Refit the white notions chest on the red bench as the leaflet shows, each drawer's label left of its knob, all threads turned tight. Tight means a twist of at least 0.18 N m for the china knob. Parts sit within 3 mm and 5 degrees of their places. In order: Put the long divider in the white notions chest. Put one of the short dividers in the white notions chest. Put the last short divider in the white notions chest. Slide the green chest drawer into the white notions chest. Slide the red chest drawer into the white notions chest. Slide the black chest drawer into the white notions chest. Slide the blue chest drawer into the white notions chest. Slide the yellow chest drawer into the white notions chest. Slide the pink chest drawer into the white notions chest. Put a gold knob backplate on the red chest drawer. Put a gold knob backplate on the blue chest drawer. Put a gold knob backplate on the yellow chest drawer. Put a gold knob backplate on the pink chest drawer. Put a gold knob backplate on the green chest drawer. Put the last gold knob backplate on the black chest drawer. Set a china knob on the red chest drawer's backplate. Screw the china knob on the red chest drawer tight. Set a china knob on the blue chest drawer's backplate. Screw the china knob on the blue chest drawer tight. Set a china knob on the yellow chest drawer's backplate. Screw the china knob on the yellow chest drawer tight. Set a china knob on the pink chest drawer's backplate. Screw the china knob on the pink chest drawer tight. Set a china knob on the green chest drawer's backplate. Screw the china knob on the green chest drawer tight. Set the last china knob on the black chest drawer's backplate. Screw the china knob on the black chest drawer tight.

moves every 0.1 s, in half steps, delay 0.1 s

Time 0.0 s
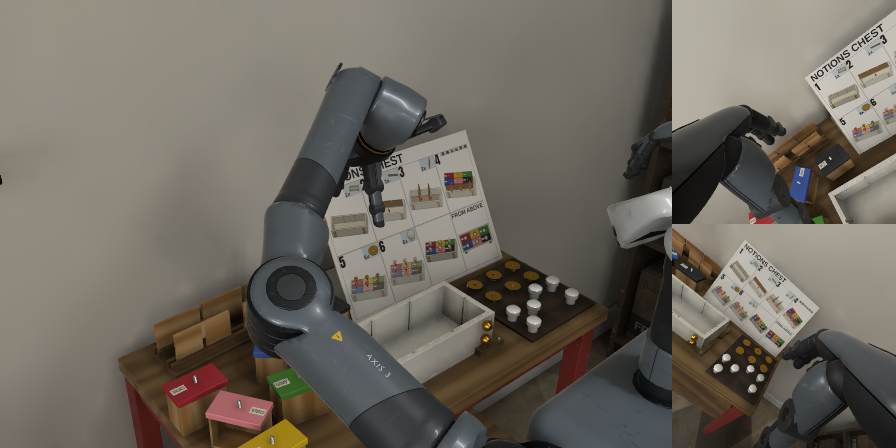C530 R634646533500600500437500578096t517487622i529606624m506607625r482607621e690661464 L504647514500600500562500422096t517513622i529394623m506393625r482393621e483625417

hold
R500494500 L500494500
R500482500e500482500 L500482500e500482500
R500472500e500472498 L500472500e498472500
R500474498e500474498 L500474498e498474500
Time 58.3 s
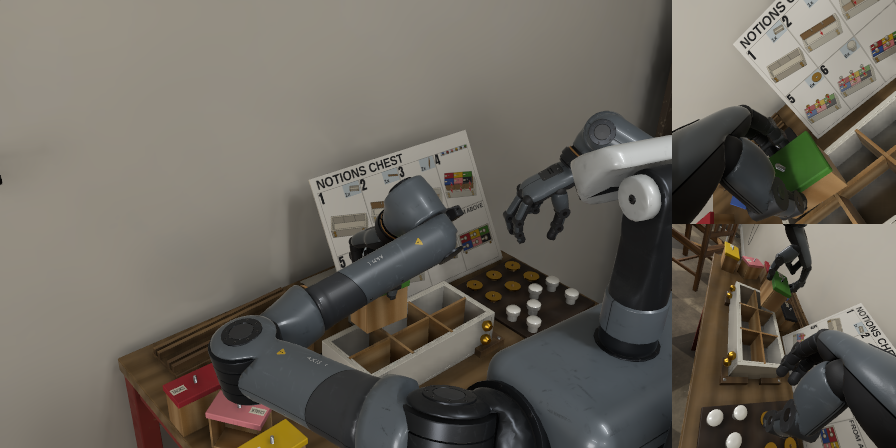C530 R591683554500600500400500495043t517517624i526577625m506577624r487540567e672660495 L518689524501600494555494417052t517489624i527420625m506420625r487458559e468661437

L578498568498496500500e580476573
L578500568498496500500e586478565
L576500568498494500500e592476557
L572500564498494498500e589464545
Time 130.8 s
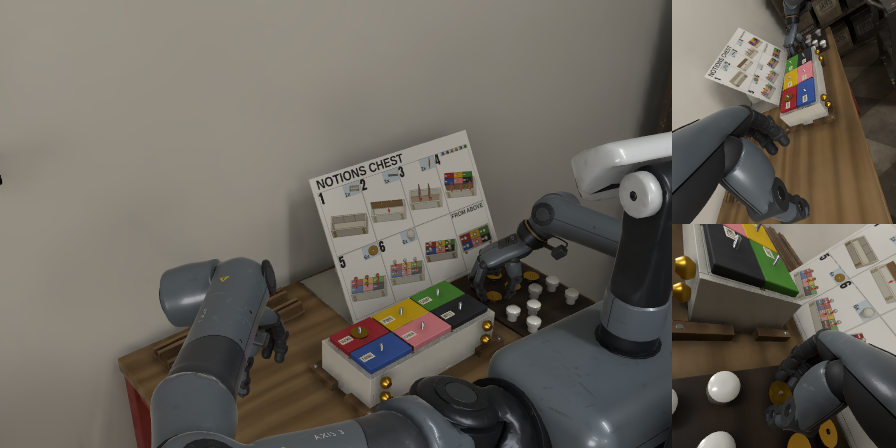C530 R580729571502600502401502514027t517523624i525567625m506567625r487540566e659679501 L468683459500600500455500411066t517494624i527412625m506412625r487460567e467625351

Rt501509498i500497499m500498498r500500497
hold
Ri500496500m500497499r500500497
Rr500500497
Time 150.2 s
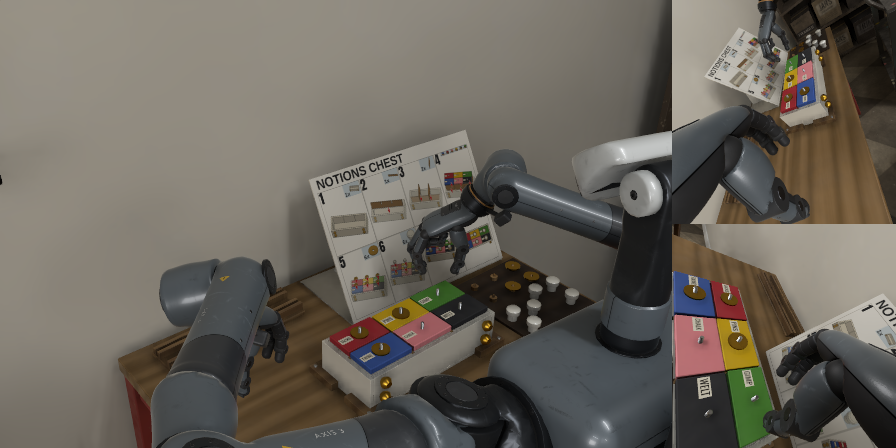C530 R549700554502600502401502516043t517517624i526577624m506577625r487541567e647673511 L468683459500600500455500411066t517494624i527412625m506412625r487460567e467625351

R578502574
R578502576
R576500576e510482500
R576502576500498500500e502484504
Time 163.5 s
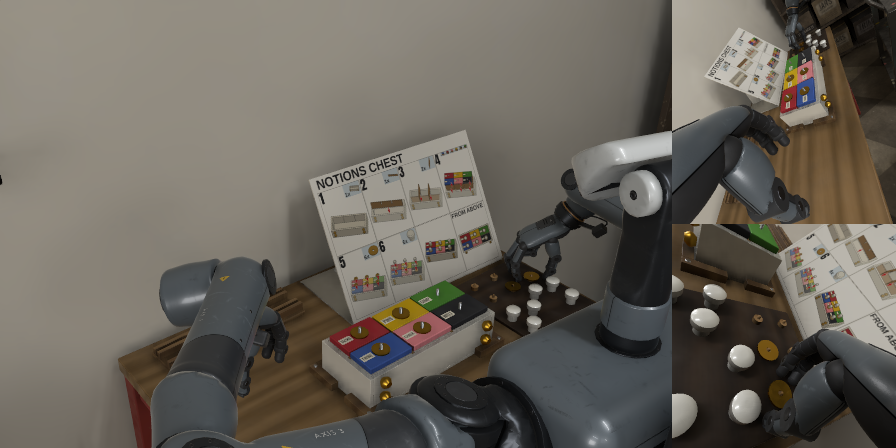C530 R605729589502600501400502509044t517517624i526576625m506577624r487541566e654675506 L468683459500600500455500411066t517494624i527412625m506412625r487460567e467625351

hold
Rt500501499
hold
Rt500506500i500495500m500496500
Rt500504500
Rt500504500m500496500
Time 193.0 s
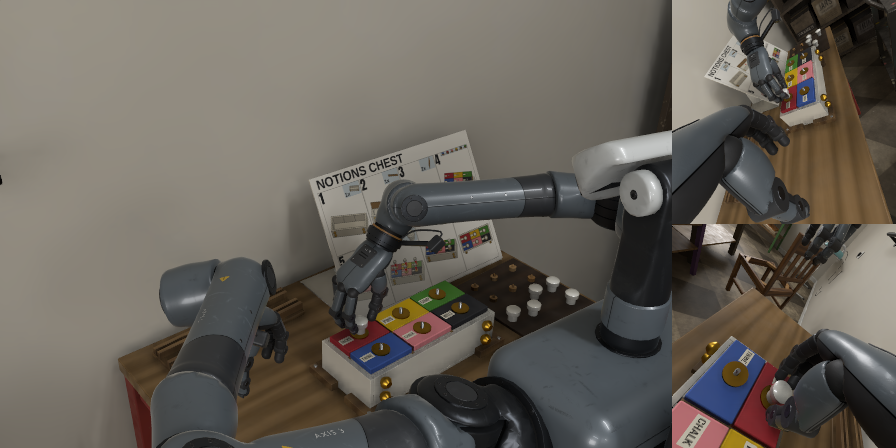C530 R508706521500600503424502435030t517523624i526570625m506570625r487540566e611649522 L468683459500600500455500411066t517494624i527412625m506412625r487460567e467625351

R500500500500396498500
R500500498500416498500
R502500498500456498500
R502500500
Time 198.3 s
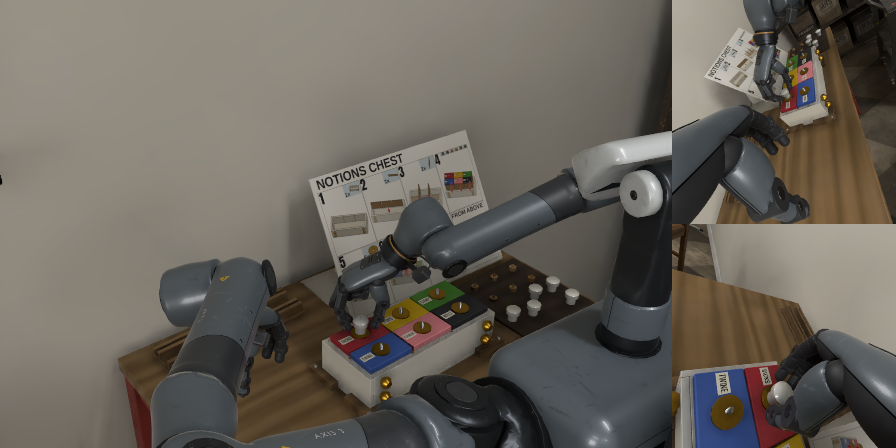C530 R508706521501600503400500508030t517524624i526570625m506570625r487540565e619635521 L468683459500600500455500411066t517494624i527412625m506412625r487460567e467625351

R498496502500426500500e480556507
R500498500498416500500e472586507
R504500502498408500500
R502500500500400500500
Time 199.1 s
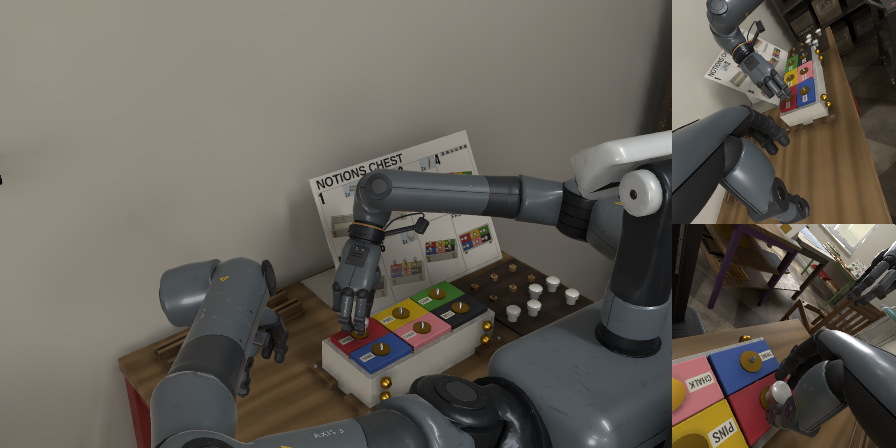C530 R508706521499600501468501405030t517524624i526570625m506570625r487540566e596653519 L468683459500600500455500411066t517494624i527412625m506412625r487460567e467625351

hold
hold
hold
hold
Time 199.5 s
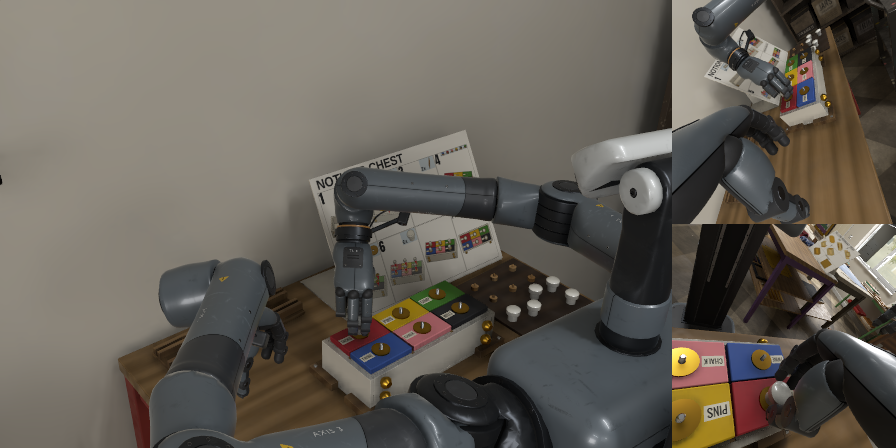C530 R508706521500600502490502401030t517524624i526570625m506570625r487540566e589652516 L468683459500600500455500411066t517494624i527412625m506412625r487460567e467624351

Rt500501500i500497500m500499500
Rt500505500i499493499m500495500
Rt500505500i499493499
Rt500505500i500498500m500495500
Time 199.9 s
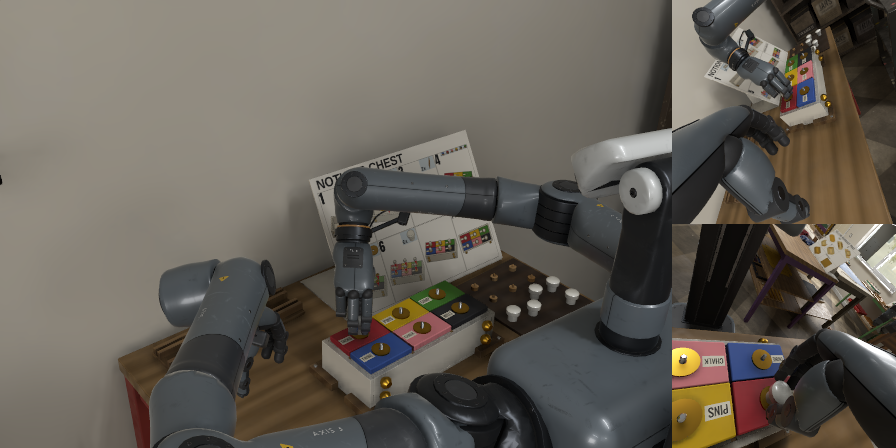C530 R508706521500600502490502401026t517526624i525568625m506568625r487540566e589652516 L468683459500600500455500411066t517494624i527412625m506412625r487460567e467624351

Rt500499500m500495500
Rt500502499i500498499m500499499
Rt500506499i500495499m500498499r500500499
Rt501508498r500500497
hold
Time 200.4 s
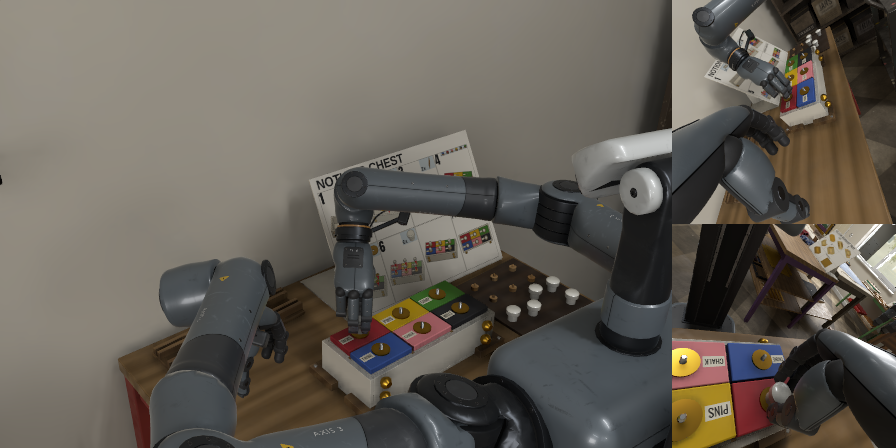C530 R508706521500600502490502401022t517526624i525566625m506565625r487540566e589652516 L468683459500600500455500411066t517494624i527412625m506412625r487460567e467624351

R500500500500520500500m500498499r500500497
R500500500500546500500m500497499r500500497
R502500500500572500500r500500497e577490524
R502500500500592500500t501507499
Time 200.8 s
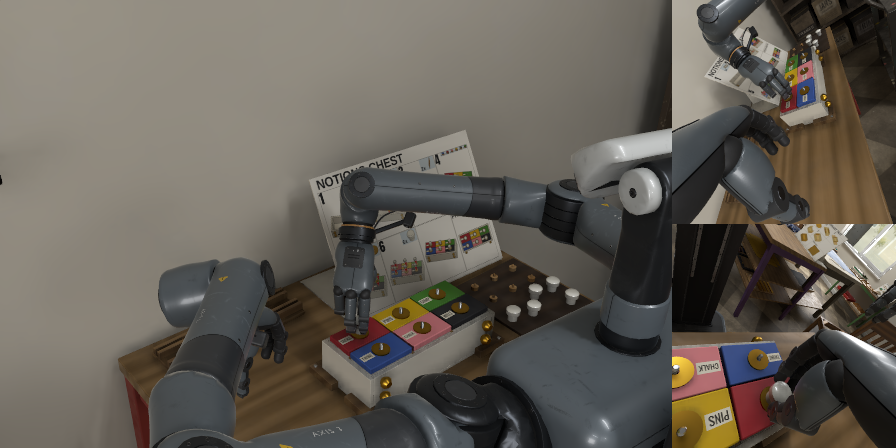C530 R508706521501600502473503404021t517527623i525566625m506565625r487540562e593652518 L468683459500600500455500411066t517494624i527412625m506412625r487460567e467624351

R502500500500604500500t501508499i500495499r500501498
R500502500500606502500t501509498r500501498e590458509
R500502498500596502500r500501498
R500502498500584502500t501508498m500496499r500501498
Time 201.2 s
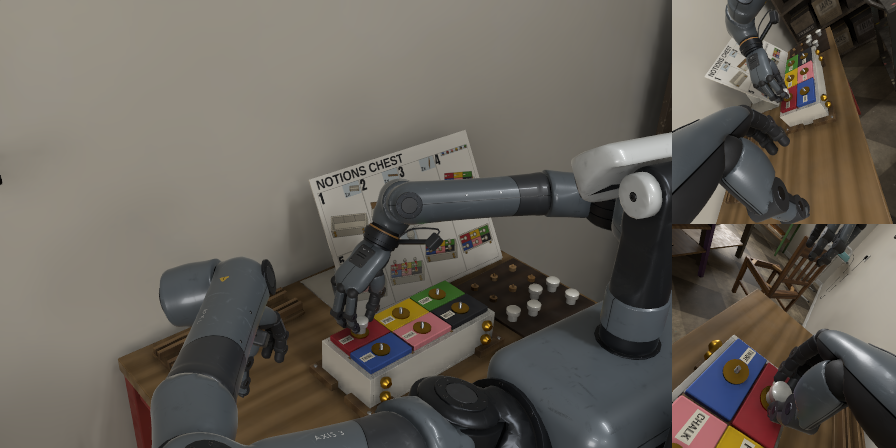C530 R508706521501600503415502447021t517528624i525566625m506565625r487541559e613646522 L468683459500600500455500411066t517494624i527412625m506412625r487460567e467625351

R498502498500576502500r500501498e526464497
R500502498500572500500e512470496
R500502498500572500500
R498502500500576502500
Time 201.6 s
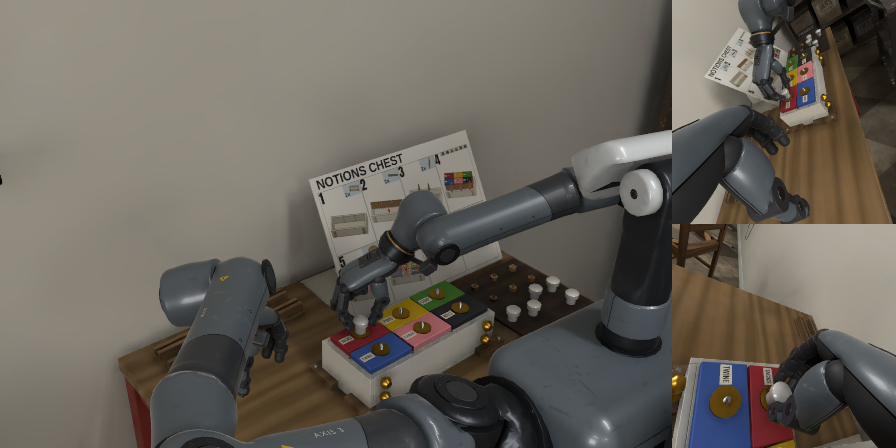C530 R508705521501600502400501504021t516527624i525565625m506564625r487542557e619638521 L468683459500600500455500411066t517494624i527412625m506412625r487460567e467625351

R498502500500588502500
R498502500500598500500e458520503
R498502500500604500500
R498502500500606500500
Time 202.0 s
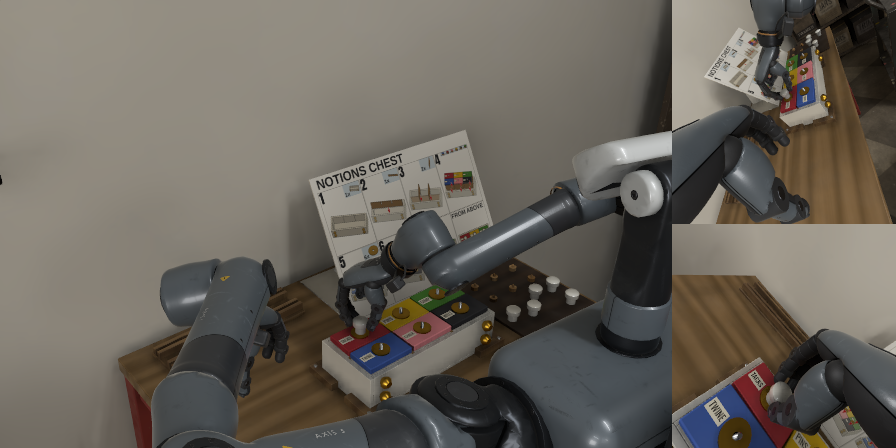C530 R508705521500600502422499563021t516527624i525565625m506564625r487542557e615641521 L469683459500600500455500411066t517494624i527412625m506412625r487460567e467625351

R498502500500606498500e408514487
R498502502500606498500
R498502502502606498500e405512473
R500504500500600496500e411486467
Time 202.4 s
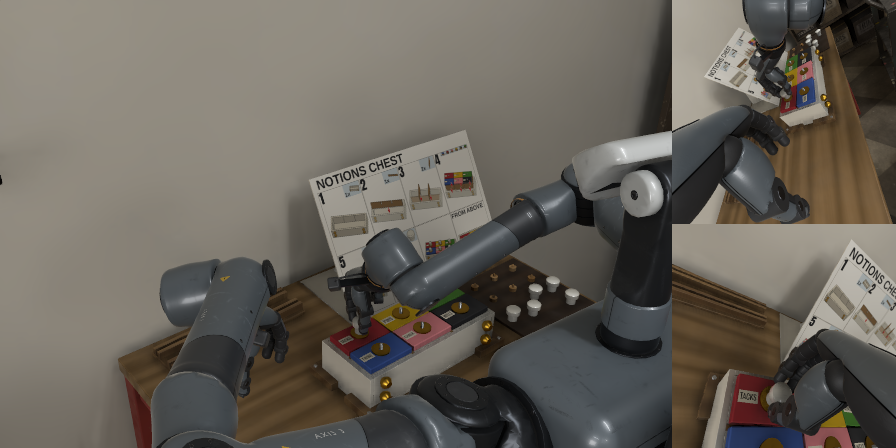C530 R508705521499600502490498600021t516527624i525565625m506564625r487542557e597645519 L468683459500600500455500411066t517494624i527412625m506412625r487460567e467625351

R500504498500562496500t503509498r500501499e441474474
R500502498
R502502498500504498500
hold
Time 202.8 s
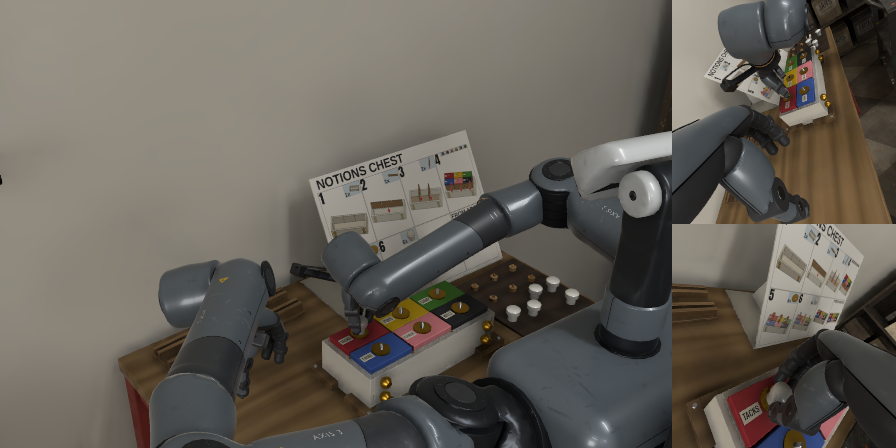C530 R507705521500600503537498593021t516528623i525565625m506564625r486543556e585642515 L468683459500600500455500411066t517494624i527412625m506412625r487460567e467625351

R500502500
Rt501506499i500496499m500498499
R500502500498494500500t500502500i500499500m500499500
R500500500498482500500t500499500i500501500m500501500
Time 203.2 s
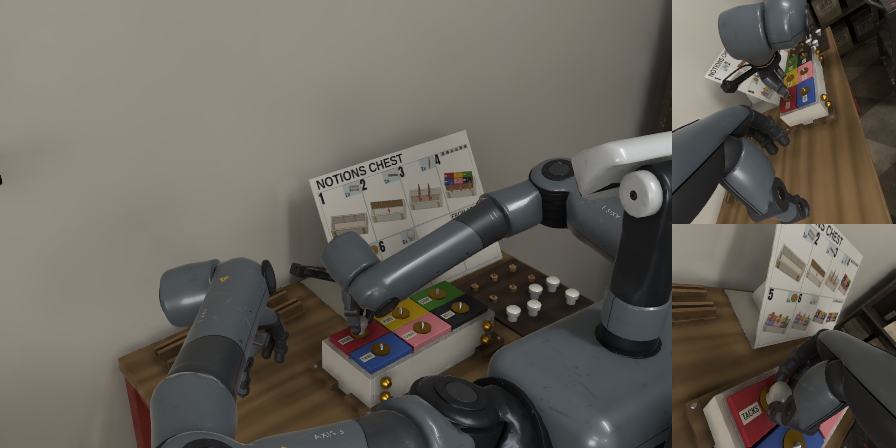C530 R507705521500600503537497593021t517527624i525565625m506564625r486543556e585642515 L468683459500600500455500411066t517494624i527412625m506412625r487460567e467625351

R500500500498460500500t500499500i500501500m500501500
R498500500500436500500t500498500i500502500m500502500
R500500500500418500500t500497500i500503500m500503500e569480522
R502500500500406500500t500497500i500503500m500503500
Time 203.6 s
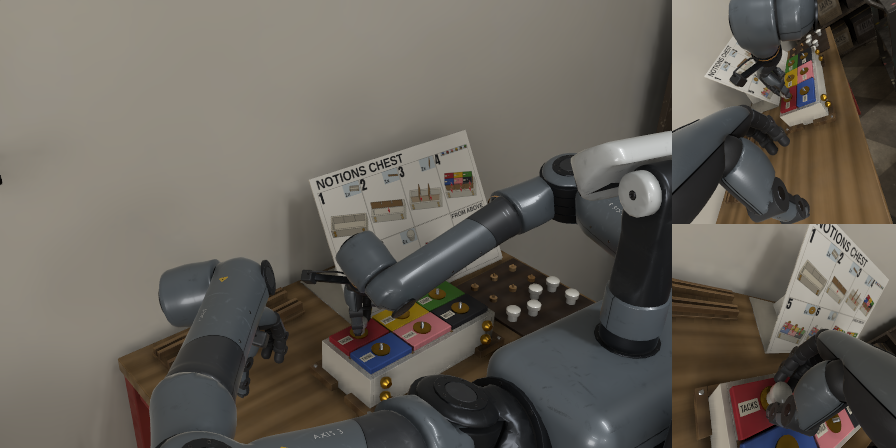C530 R507705521500600502508498600024t517526624i525567625m506566625r486543556e591641517 L468683459500600500455500411066t517494624i527412625m506412625r487460567e467625351

R502498500500400500500i500503500m500503500r500500501e586484517
R502500500500398500500t500500499r500499505
R502500500500398500500t500501500i500500499
R502500500498400500500r500499505e564488502
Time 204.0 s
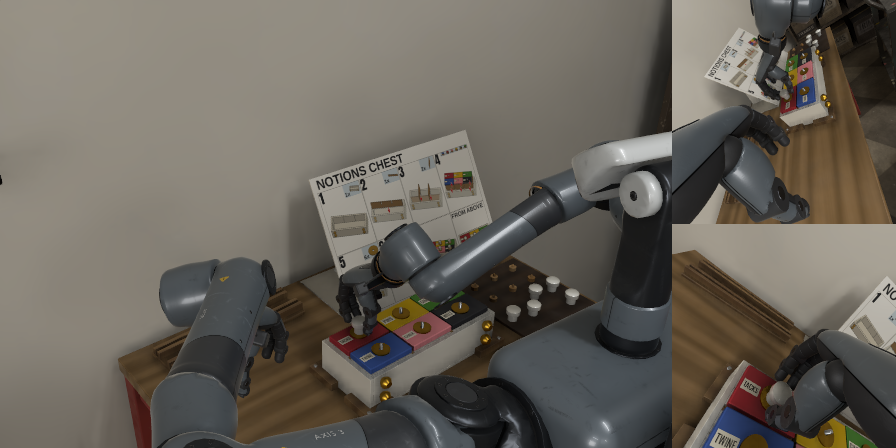C530 R507705521500600503439498579030t517523624i526570625m506569625r486543558e609637521 L468683459500600500455500411066t517494624i527412625m506412625r487460567e467625351

R502498502498410502500r500499505
R500498502498420500500r500499505e512460492
R500500502498426500500r500499504
R500498504500432500500
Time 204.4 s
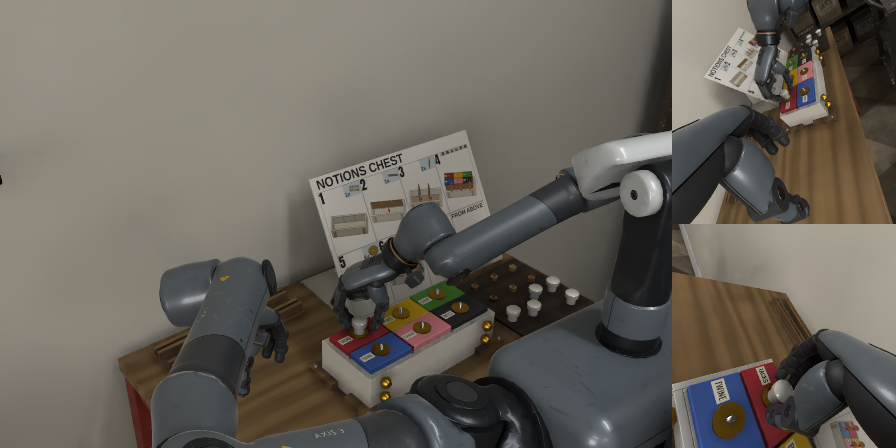C530 R508706521501600502402500521029t517524624i526570624m506570625r487541564e617633520 L469683459500600500455500411066t517494624i527412625m506412625r487460567e467625351

R500498502500434500500
R498496500500430500500e490554510
R500498500500420500500e478592513
R502502502500410500500
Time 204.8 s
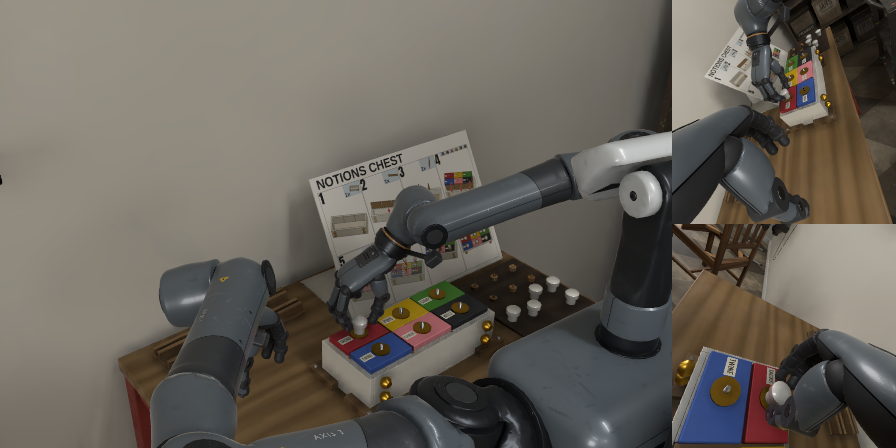C530 R508705521500600503404501471029t517524624i526570624m506570625r487540566e615635521 L468683459500600500455500411066t517494624i527412625m506412625r487460567e467625351

R502502502500402500500
R500500498500398498500
R500500498500398498500
R500500500500404498500e403506471
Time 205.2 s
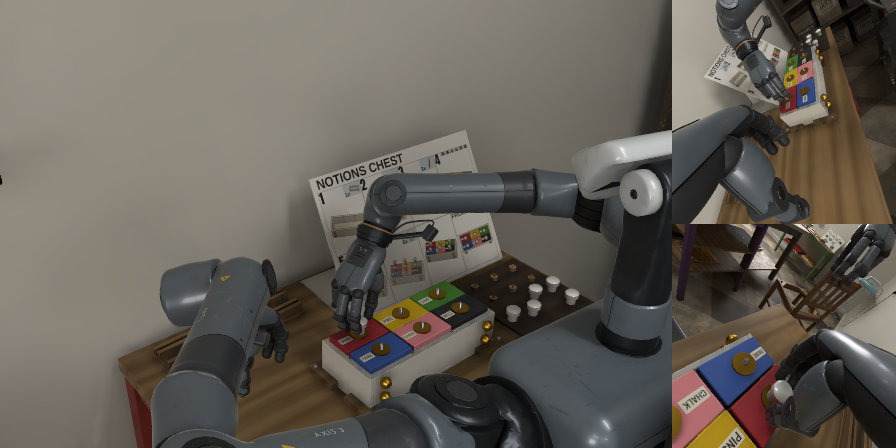C530 R508706521500600502447502415029t517524624i526570624m506570625r487540566e602649520 L468683459500600500455500411066t517494624i527412625m506412625r487460567e467625351

R500500500502440498500
R500498500502478498500
hold
hold
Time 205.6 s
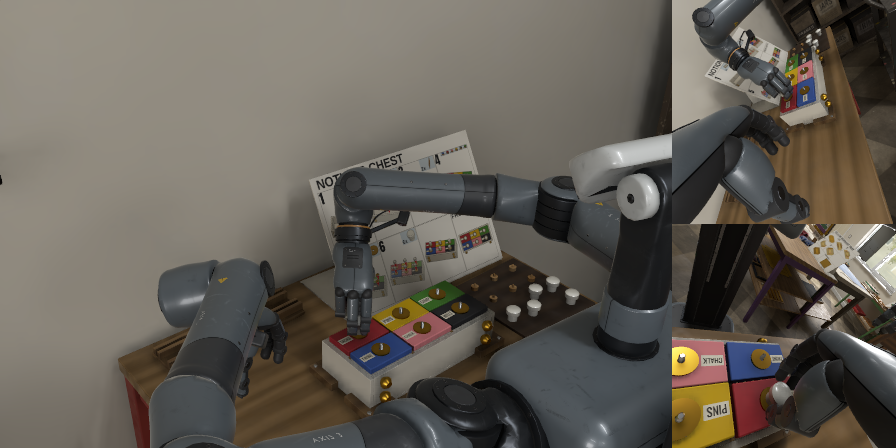C530 R508706521500600502490502400029t517524624i526570624m506570625r487540566e588650516 L468683459500600500455500411066t517494624i527412625m506412625r487460567e467626351

hold
hold
R500502500
R500502500
